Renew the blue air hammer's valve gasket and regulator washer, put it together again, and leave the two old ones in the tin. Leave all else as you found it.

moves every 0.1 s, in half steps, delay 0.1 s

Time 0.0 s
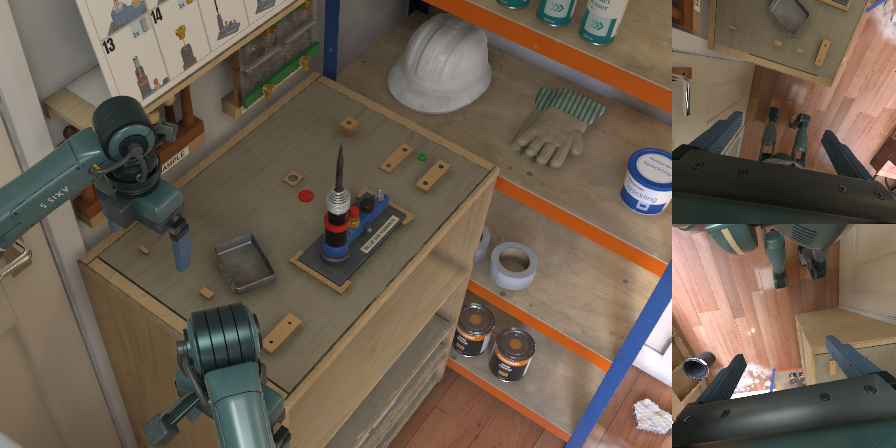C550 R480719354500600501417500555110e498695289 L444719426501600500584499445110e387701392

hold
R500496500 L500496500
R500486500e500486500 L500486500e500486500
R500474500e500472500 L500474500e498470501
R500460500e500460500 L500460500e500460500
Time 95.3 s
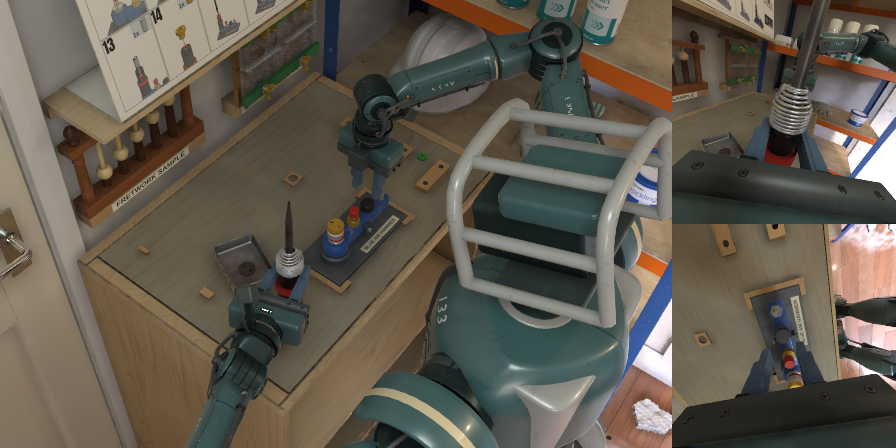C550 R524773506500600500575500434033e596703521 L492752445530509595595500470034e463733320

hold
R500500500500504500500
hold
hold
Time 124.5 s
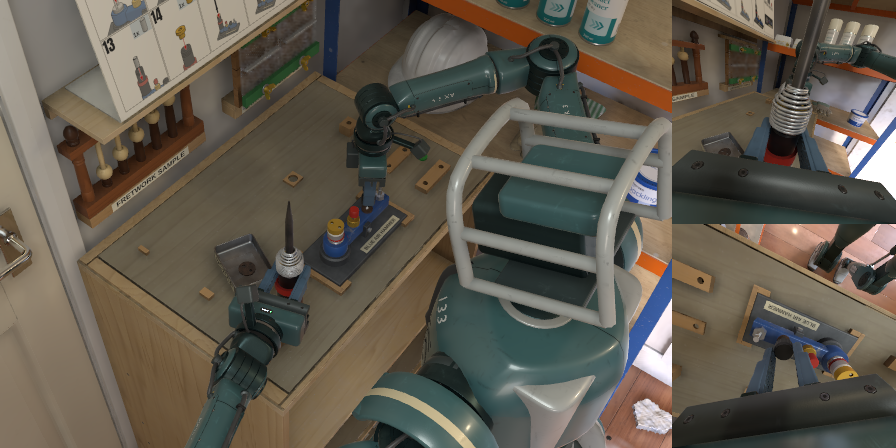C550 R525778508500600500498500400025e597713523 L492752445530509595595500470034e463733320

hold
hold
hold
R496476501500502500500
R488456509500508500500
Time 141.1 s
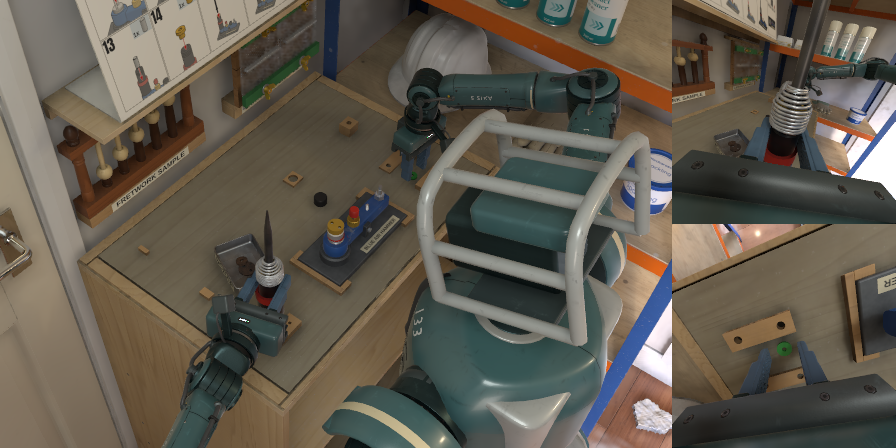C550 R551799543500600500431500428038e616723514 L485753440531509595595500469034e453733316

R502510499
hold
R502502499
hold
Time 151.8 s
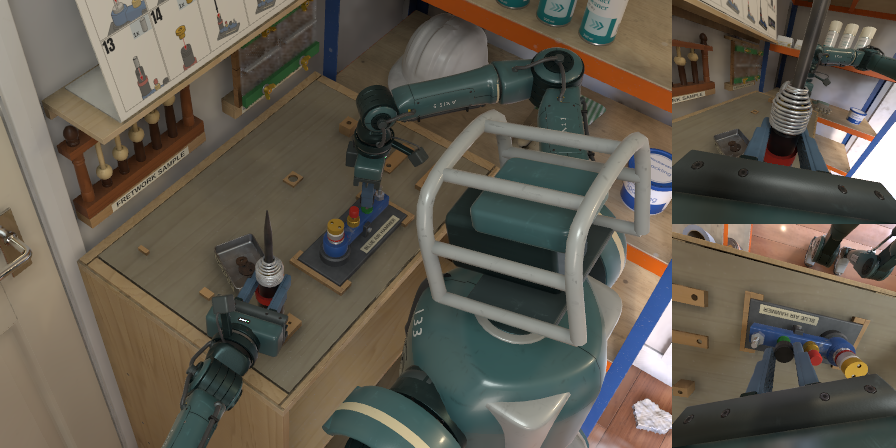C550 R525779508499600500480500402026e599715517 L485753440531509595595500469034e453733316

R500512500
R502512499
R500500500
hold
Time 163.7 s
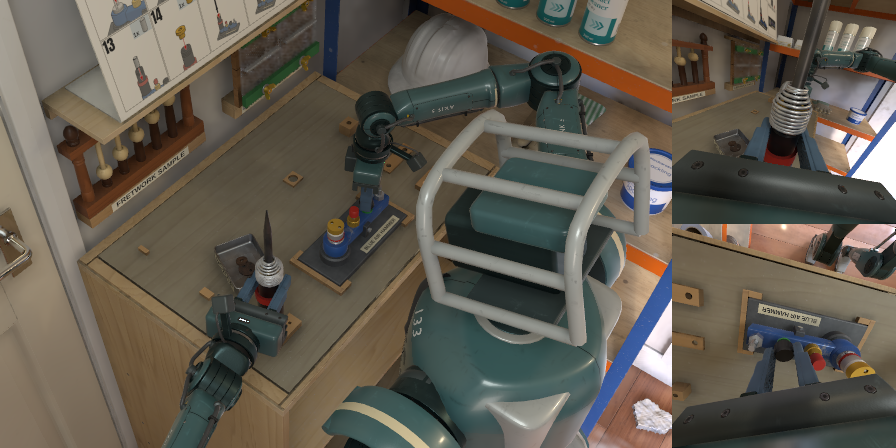C550 R525783508499600500480500402026e598717517 L485753440531509595595500469034e453733316

R506500498
R508500498
R508500498
R508500498
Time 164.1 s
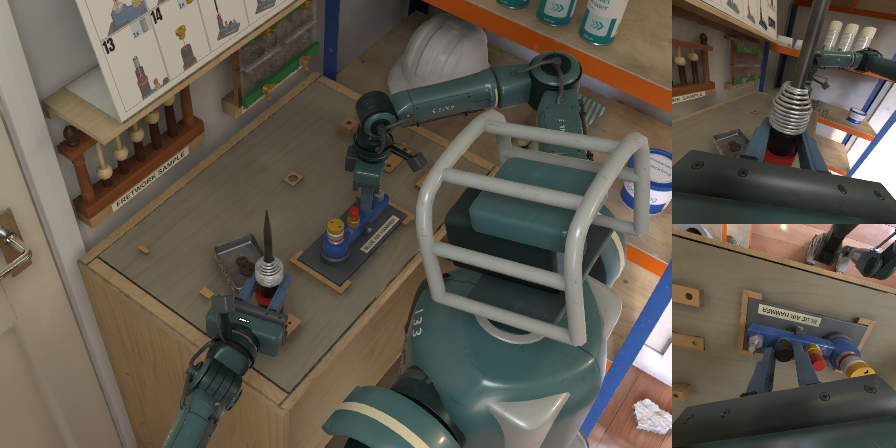C550 R525783508499600500480500402026e599717517 L485753440531509595595500469034e453733316

R508500498
R508500498
R508500498
hold
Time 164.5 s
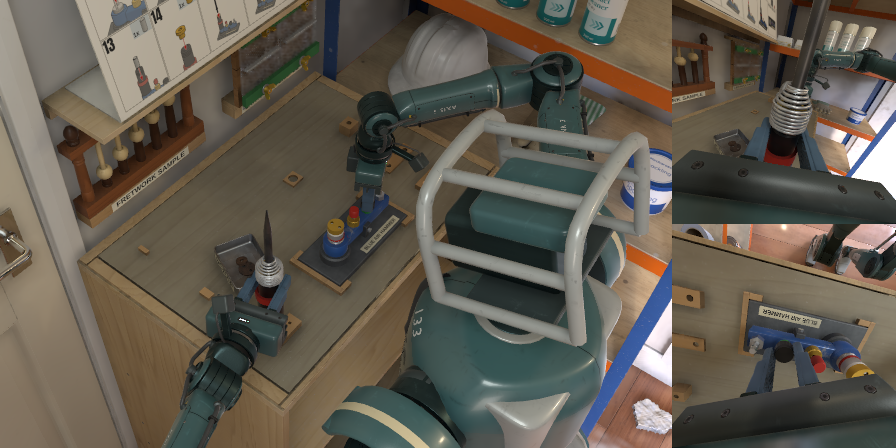C550 R525783508499600500480500402026e599717517 L485753440531509595595500469034e453733316

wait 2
R506500498
R504502499
hold
R504504499
hold
R504504499
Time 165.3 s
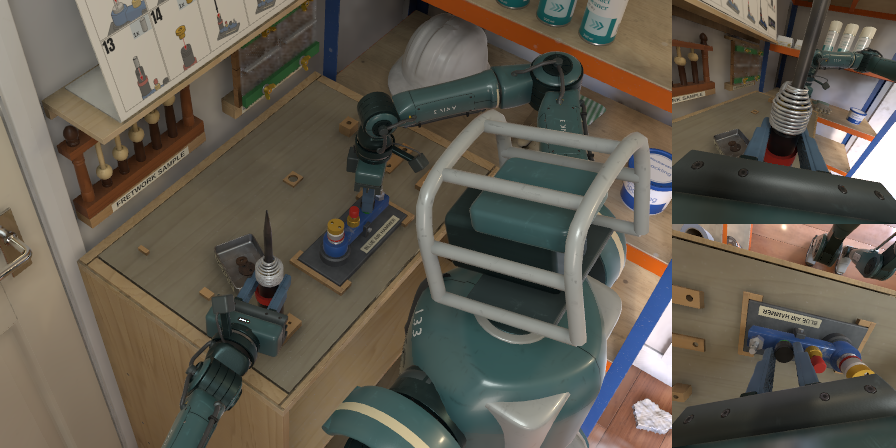C550 R525783508499600500480500402026e599717517 L485753440531509595595500469034e453733316

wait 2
R504504499499522498500
R502502499499550498500
R502502499499580498500
R499502498499602498500
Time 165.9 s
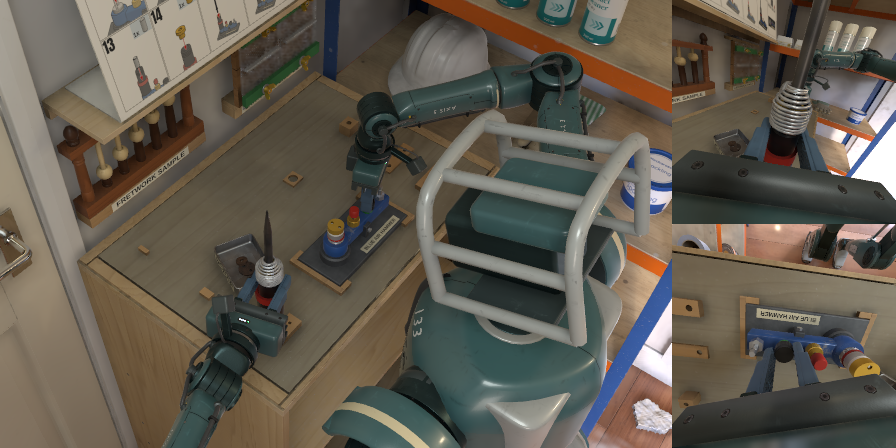C550 R525783508499600500470500405026e599717517 L485753440531509595595500469034e453733316

R499502498499616498500e494494500
R500502500501618498500
R500502500501618498500
R500502500501616498500
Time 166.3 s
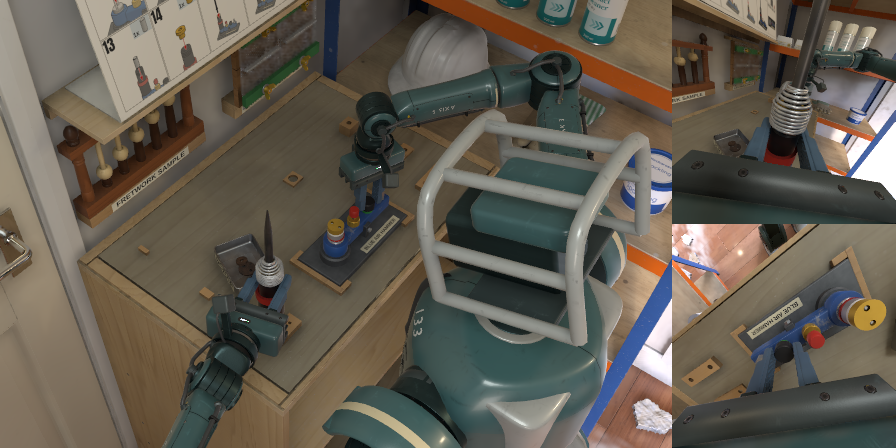C550 R525783507500600500410500457026e598717517 L485752440531509595595500469034e453733316

R500502500501616498500e500494500
R500502500501616498500
R501502502501616498500
R501502502499616498500e494498500
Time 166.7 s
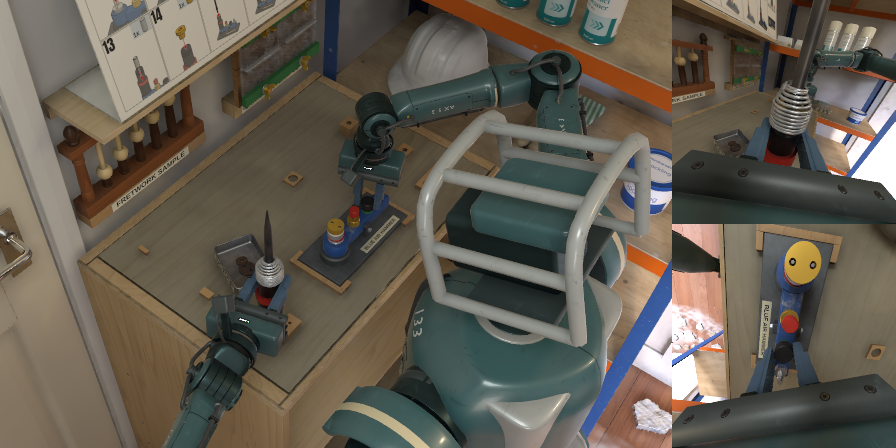C550 R525783507500600500408500538026e598716517 L485753440531509595595500469034e453733316

R501502502499616498500
R501502502501616498500
R501502502501618498500e500494500
R502502501499618498500
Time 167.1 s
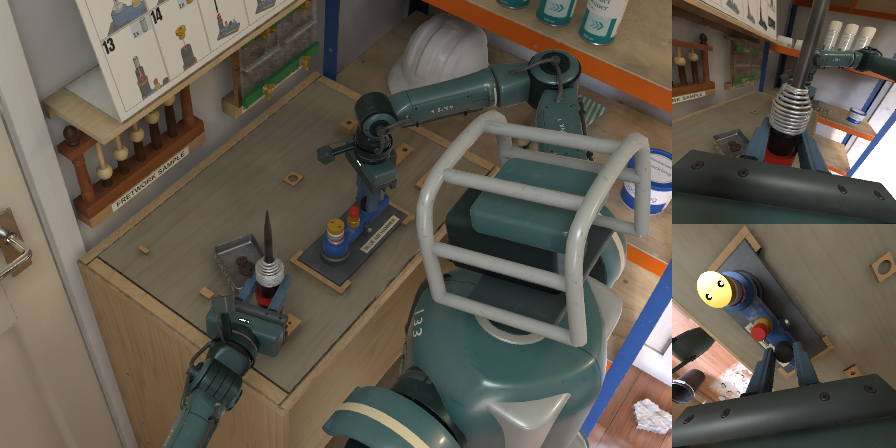C550 R525783508500600500465500594026e598716517 L485752440531509595595500469034e453733316

R502502501499616498500
R502502501501616498500
R502502501501616498500e500494500
R502500501502616499500
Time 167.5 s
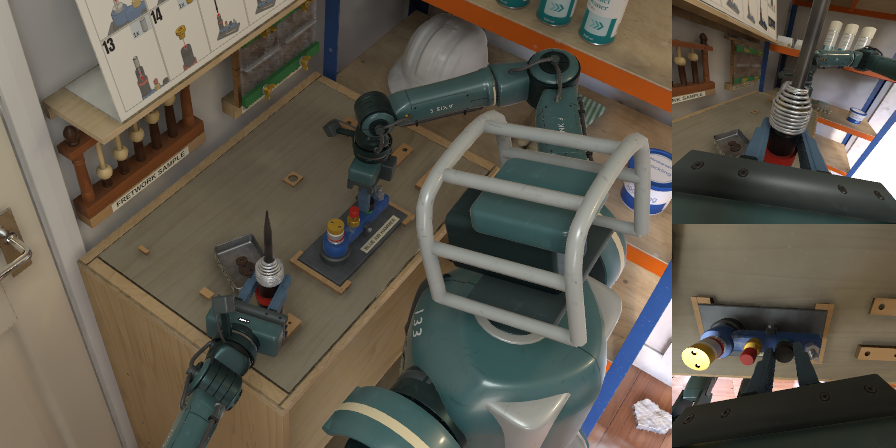C550 R525783508500600500537500593026e598716517 L485753440531509595595500469034e453733316

R502500501502616499500
R504500501501616498500e498494499
R504500499501616498500
R504500499501616498500
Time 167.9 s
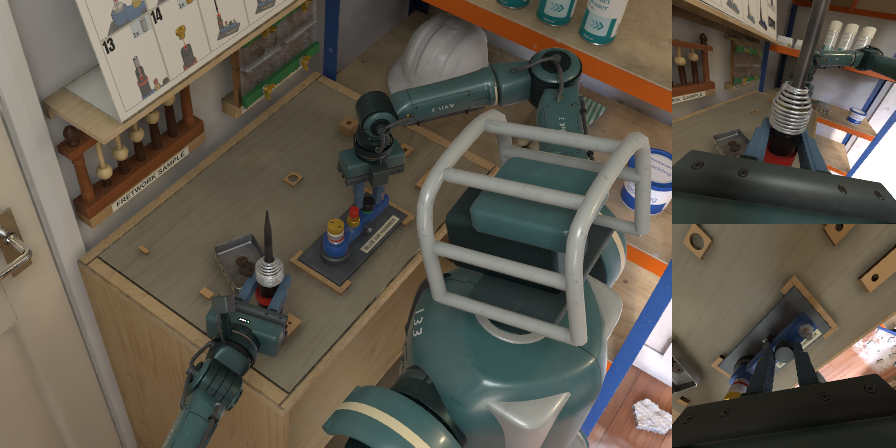C550 R525783508499600500597501525026e598715517 L485753440531509595595500469034e453733316

R504500499499616498500
R504500499499616498500e496496499
R504500499499616496500
R502500499499608496500
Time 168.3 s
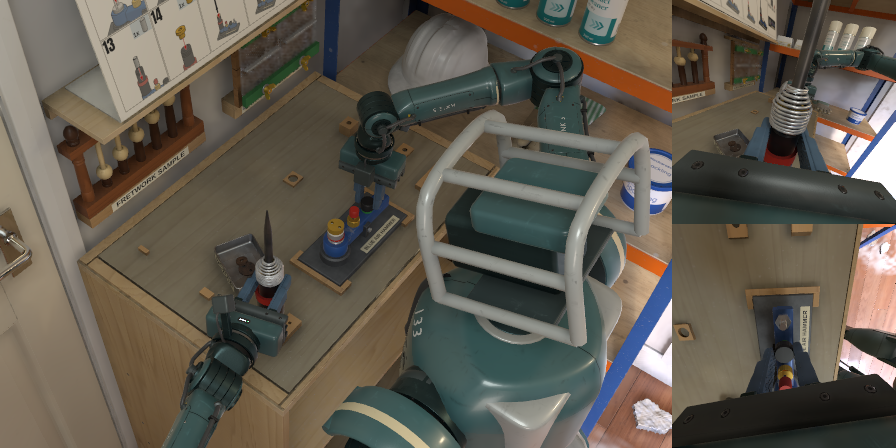C550 R525783508499600500589501455026e599714517 L485752440531509595595500469034e453733316

R502500499499570498500
R502500499499528498500
hold
hold
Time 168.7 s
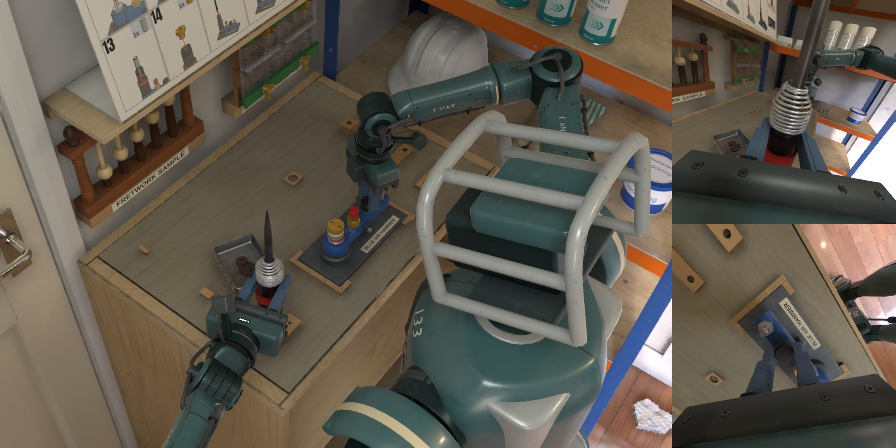C550 R525783508500600500547500412026e598714517 L485753440531509595595500469034e453733316

R500500500500478500510
R499502498500450500507e494498500
R499500498498418501500
R499500498498396501500
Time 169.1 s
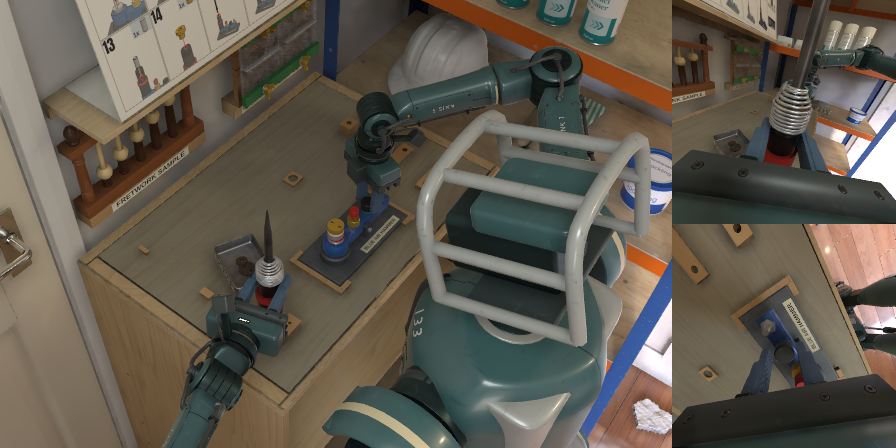C550 R525783508500600500560500420033e598714517 L485753440531509595595500469034e453733316

R500500500498384501500e498502501
R500500500500382500500
R500498500501382502500
R500500500501382502500e500502500
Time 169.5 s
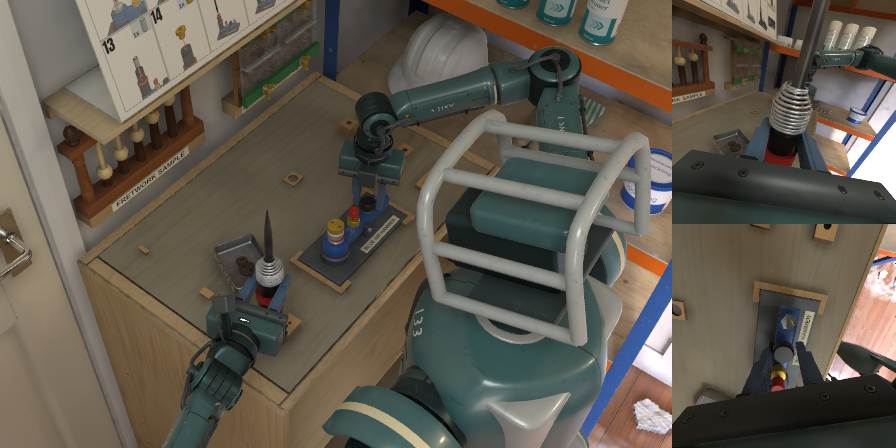C550 R525783508500600500599500486033e598715517 L485752440531509595595500469034e453733316

R500500500498380501500
R499498498498380501500
R502500499499382502500e502500499
R502500499501382502500
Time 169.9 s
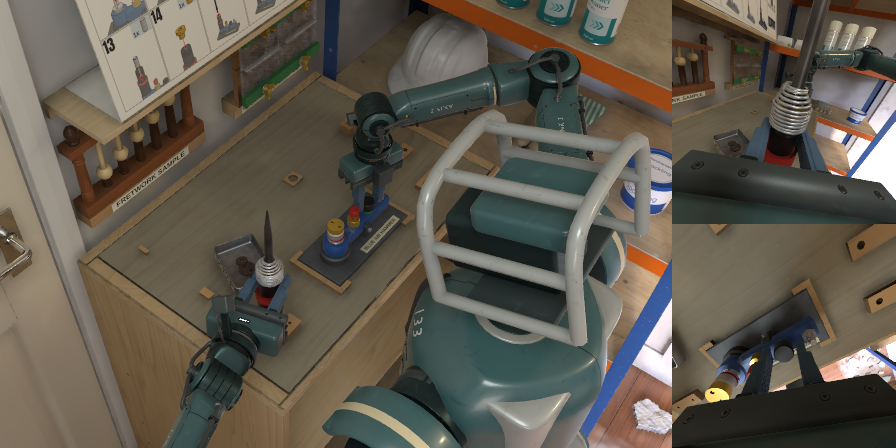C550 R525783508500600500576500565033e598715517 L485753440531509595595500469034e453733316

R500498500501382502500
R500500500500382500500
R500500500498382501500
R502500499498380501500e502496499
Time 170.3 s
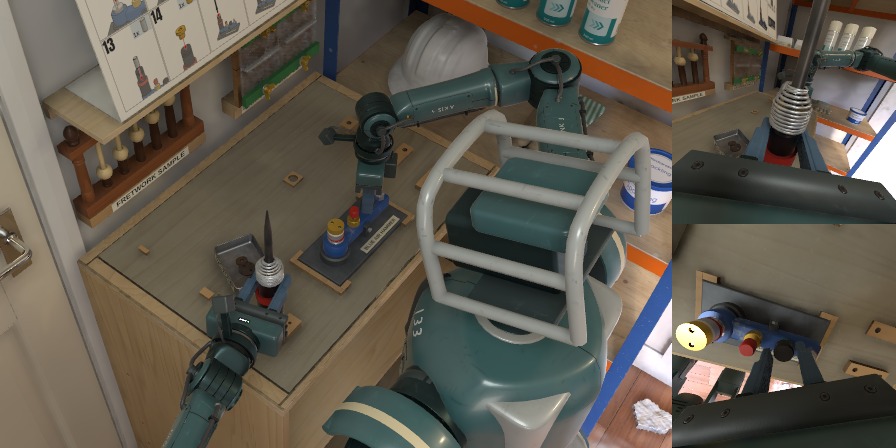C550 R525783508500600500512500599033e598716517 L485753440531509595595500469034e453733316

R500498500499382502500
R499498498501382502500
R499500498500382500500
R502502499500380500500
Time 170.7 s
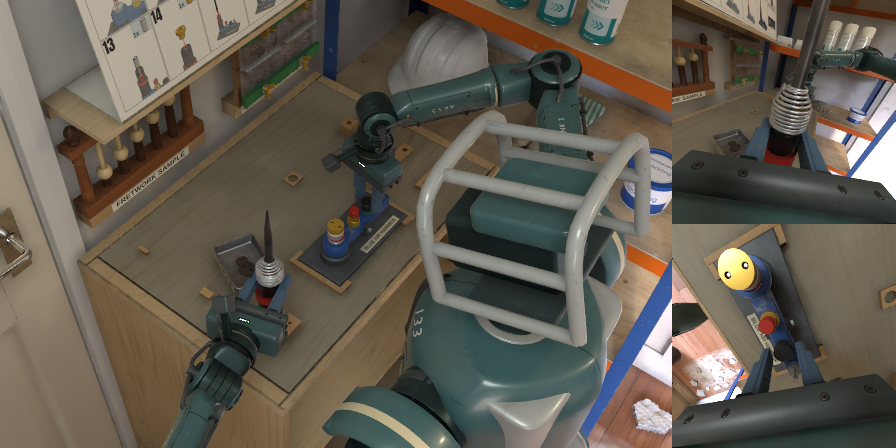C550 R525783508500600500426500567033e598716517 L485753440531509595595500469034e453733316

R500500500498380501500e500498500
R502500499498382501500
R500498500498382501500
R500500500501382502500
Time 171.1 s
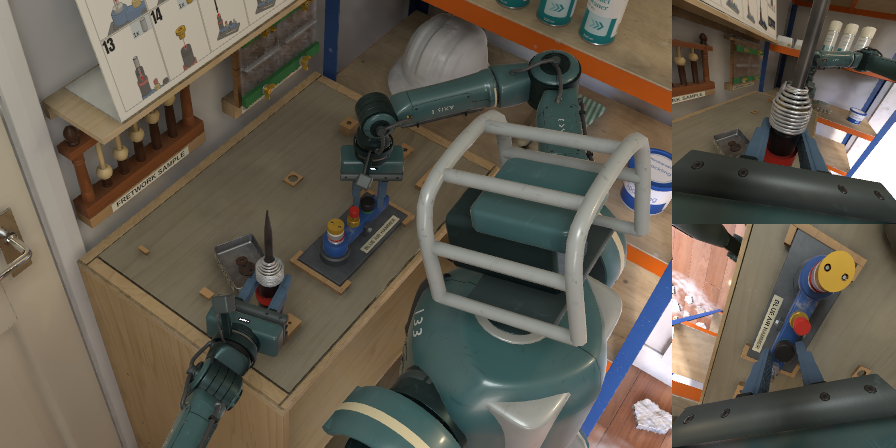C550 R525783508500600500401500489033e598717517 L485753440531509595595500469034e453733316

R500500500501382502500e500500500
R502500499500382500500
R500498500498382501500
R500500500498392501485
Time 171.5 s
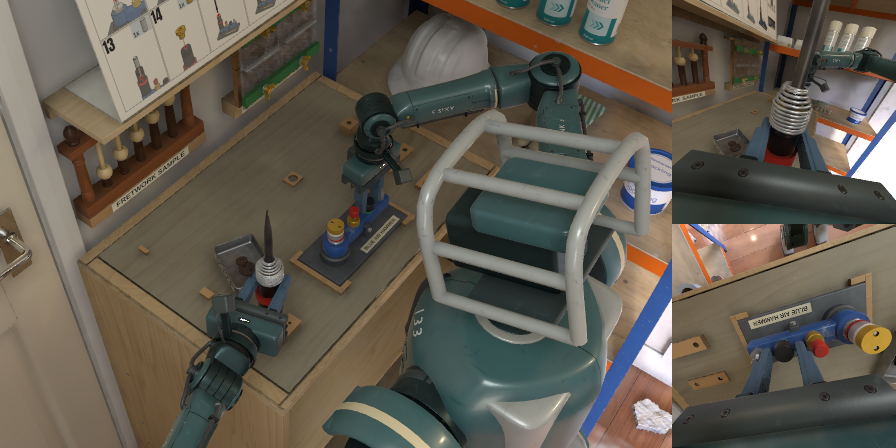C550 R525783508500600500442500418033e598717517 L485752440531509595595500469034e453733316

R500500500500452500500e500496500
R502500499502520499500
R502500499502576499500
R502500499500604500500
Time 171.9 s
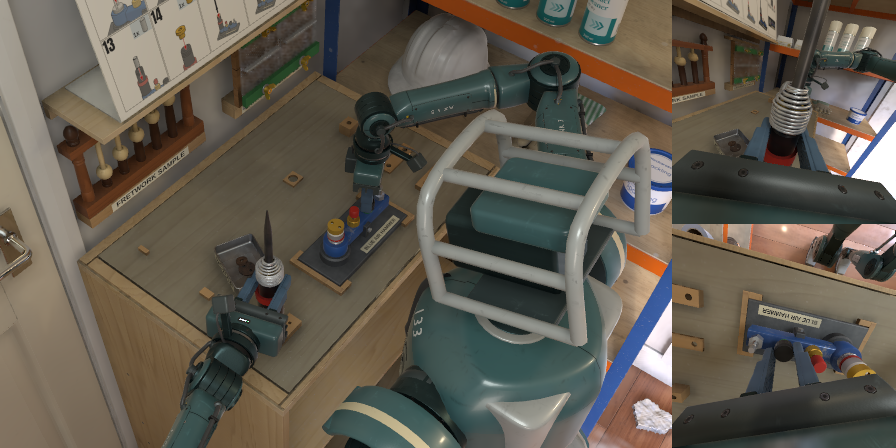C550 R525783508500600500480500402026e598717517 L485752440531509595595500469034e453733316

R502500499502616499491e502494499
R502500499501618498500
R502500499499618498500
R502500499499620498500
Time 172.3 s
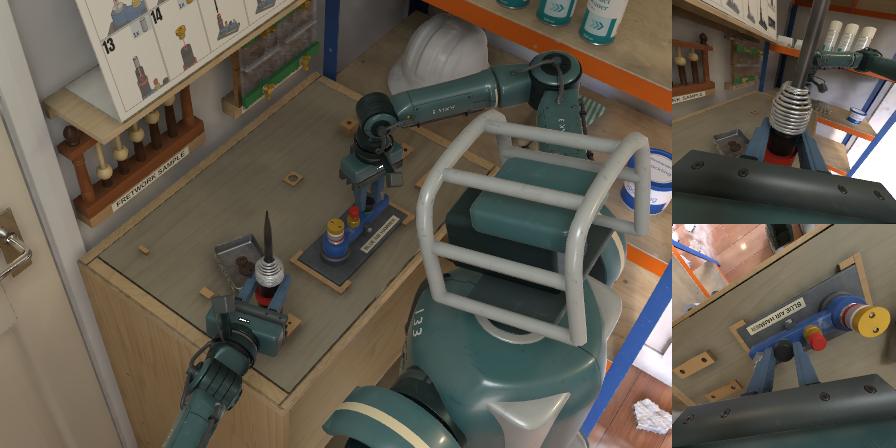C550 R525783508499600500414499449026e598717517 L485753440531509595595500469034e453733316

R502500499501620498500e496492499
R502500499501618498500
R502500499501618498500
R502500499499618498500
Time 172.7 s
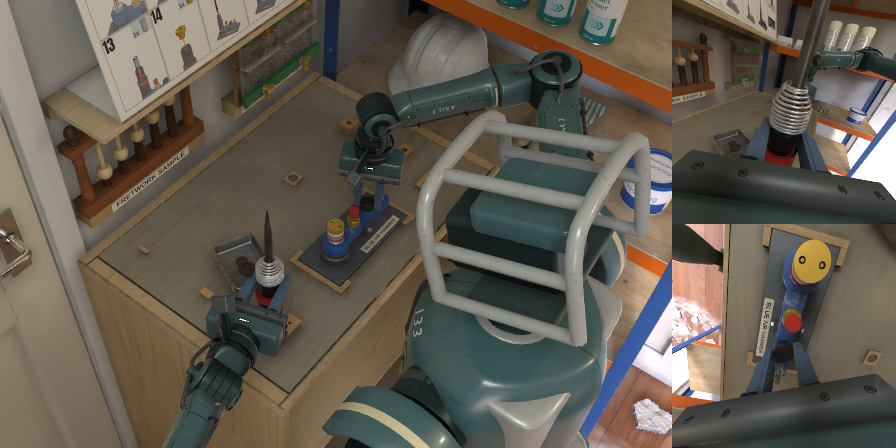C550 R525783508499600500402499520026e598716517 L485752440531509595595500469034e453733316

R502500499499620498500
R502500499499620498500e496492499
R502500499499618498500
R502500499499618498500
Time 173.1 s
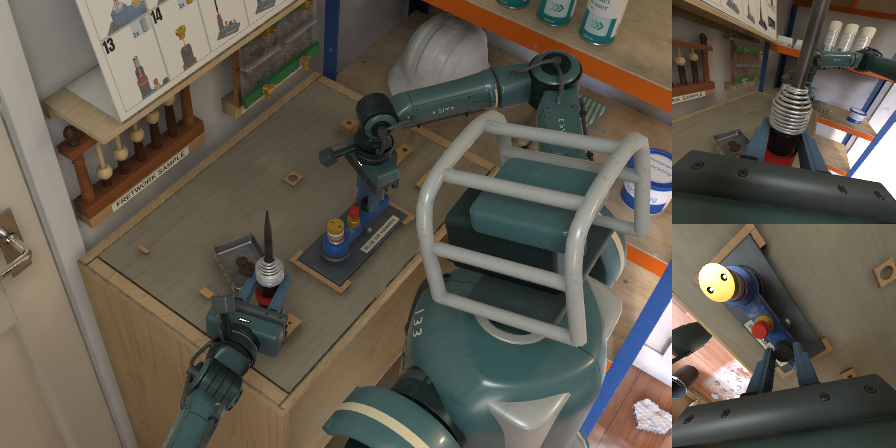C550 R525783508499600501460499592026e598716517 L485752440531509595595500469034e453733316

R502500499499618498500
R502500499499620498500e500496500
R502500499499620498500
R502500499499618498500
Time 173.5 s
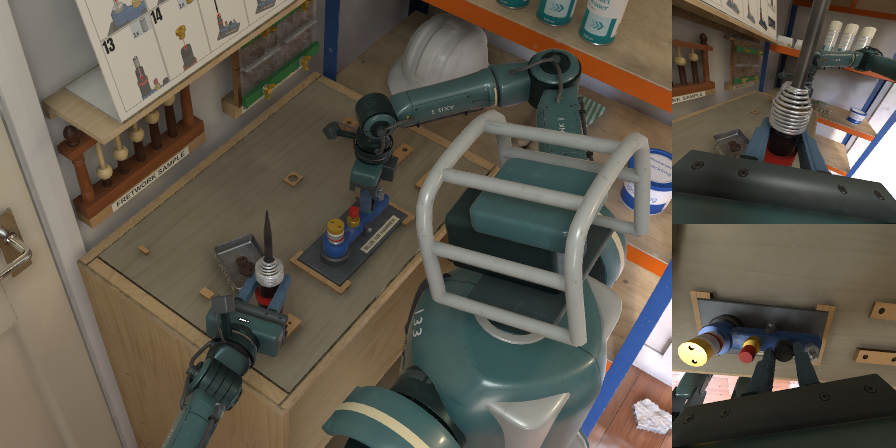C550 R525783508500600500542500591026e598716517 L485753440531509595595500469034e453733316

R502500499502618499500e496496499
R502500499502618499500
R502500499501618498500
R502502499499620498500e496494499
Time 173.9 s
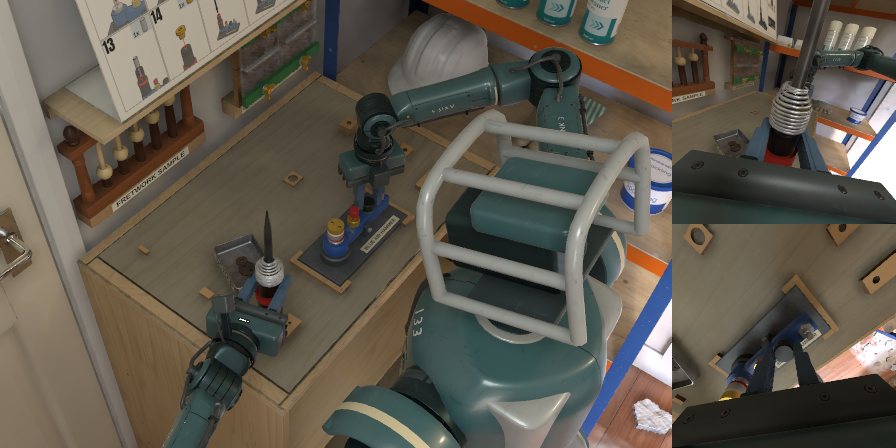C550 R525783508499600500596500528026e598715517 L485753440531509595595500469034e453733316

R502502499499620498500
R502502499499618498500
R502502501499618498500
R502502501499612498500
